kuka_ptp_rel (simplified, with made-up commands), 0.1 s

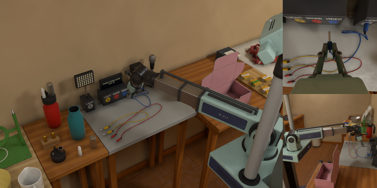R joints -24 92 86 127 -8 -69 20, 759 278 83, 41 4 -91, 9 -100 0, 13. Torso joints 654. Base. Camera -533 1011 1248, 67 -42 -61, -53 -85 0

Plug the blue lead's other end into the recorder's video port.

PTP_REL {A1 0.23, A2 -0.59, A3 3.0, A4 2.9, A5 0.05, A6 0.62, A7 -0.12}
GRIP(0.0)
